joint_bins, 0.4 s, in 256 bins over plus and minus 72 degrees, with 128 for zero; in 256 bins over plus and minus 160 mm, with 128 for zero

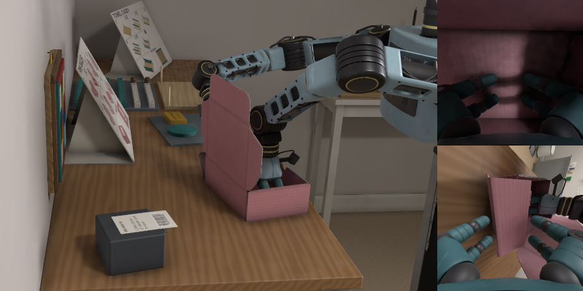R joints 71 46 -80 72 -49 77 91, 511 -138 88, -21 76 -62, -16 60 78, 60, tips 19 -38 120, 19 38 120, -19 38 120, -19 -38 120. L joints 107 13 -133 93 -71 52 173, 457 59 -4, -1 0 -100, -27 96 1, 34, tips 19 25 109, 19 -25 110, -19 -25 109, -19 25 110. Torso joints 667. Base. Camera 814 1454 661, -16 -93 -34, -99 15 6

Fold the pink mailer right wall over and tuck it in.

125 125 128 129 129 124 128 100 128 134 123 128 122 124 128 122 124 128 134 124 127 127 127 127 129 127 127 79 128 128 128 128 128 128 128 128 128 128 128 128 128 128 128 128
